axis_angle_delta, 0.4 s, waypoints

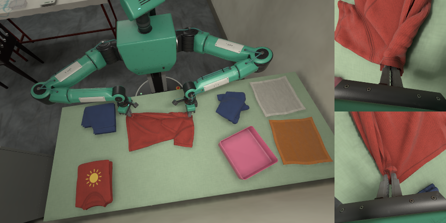R 385 -199 36, 17 0 -98, 92 -34 17, 7. L 456 193 44, 31 0 -95, -95 1 -31, 3. Base. Camera 816 58 947, -41 0 -91, 13 99 -6

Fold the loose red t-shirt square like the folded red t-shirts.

right position: -0.4 0.0 -0.4; rotation: -0.06 0.64 0.76 0.9; gripper: 0.7
left position: -0.3 0.0 -0.3; rotation: 0.34 -0.89 0.31 0.1; gripper: 0.0
base: 0.0 0.0 0.0
